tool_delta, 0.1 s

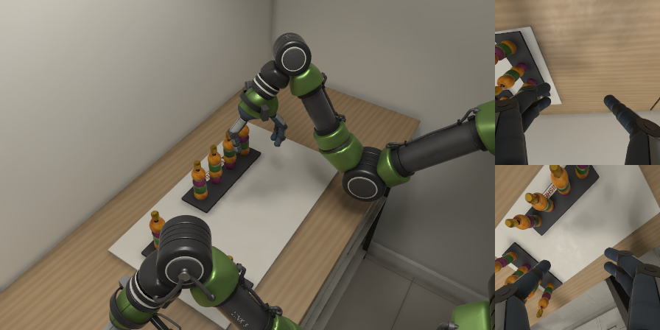R 22 664 730, 0 100 0, 94 0 34, 80, tips 0 -49 145, 12 48 147, -12 47 147. L -190 685 311, -24 94 24, -72 -1 -70, 79, tips 0 49 145, 12 -48 146, -12 -47 146. Base. Camera 900, 0 71 70, 100 0 0

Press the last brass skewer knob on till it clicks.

R525516519500500503501t500500500i500501500m500501500 L500500500500500500501t500500500i500500500m500500500 B500500500
